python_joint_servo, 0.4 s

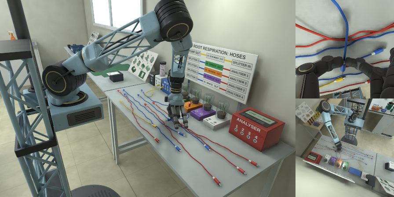R joints 42 59 51 114 112 -54 -25, 617 -63 38, -11 -11 -99, -23 -96 13, 1, tips 0 -15 158, 30 116 164, 0 10 160, -30 116 164. Torso joints 606. Base. Camera -23 -839 659, 46 78 -43, 86 -51 0
arm.servo_j([0.741, 1.037, 0.885, 1.992, 1.949, -0.944, -0.439])
arm.gripper.move(0.001)
arm.move_thumb(0.000, -0.015, 0.158)
arm.move_index(0.030, 0.116, 0.164)
arm.move_middle(0.000, 0.010, 0.160)
arm.move_ring(-0.030, 0.116, 0.164)
torso.move(0.606)
base.move(0.000, 0.000, 0.000)

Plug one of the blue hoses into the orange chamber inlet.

arm.servo_j([0.613, 0.979, 0.843, 2.060, 1.768, -1.001, -0.257])
arm.gripper.move(0.000)
arm.move_thumb(0.000, -0.012, 0.156)
arm.move_middle(0.000, 0.004, 0.158)
arm.move_ring(-0.030, 0.116, 0.163)
